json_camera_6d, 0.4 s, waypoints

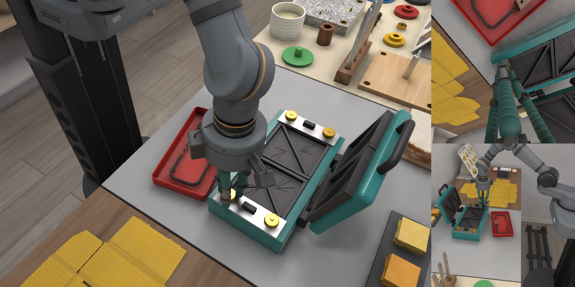R 27 97 651, -1 65 76, 30 -73 62, 26. Base. Camera 647, 1 -64 -77
{"arm": {"position": [0.027, 0.097, 0.651], "rotation": [-0.953, -0.235, 0.190, 0.302, -0.725, 0.619], "gripper": 0.026}, "base": [0.000, 0.000, 0.000]}

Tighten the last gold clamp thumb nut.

{"arm": {"position": [0.025, 0.095, 0.652], "rotation": [-0.670, -0.571, 0.475, 0.743, -0.513, 0.431], "gripper": 0.016}, "base": [0.000, 0.000, 0.000]}
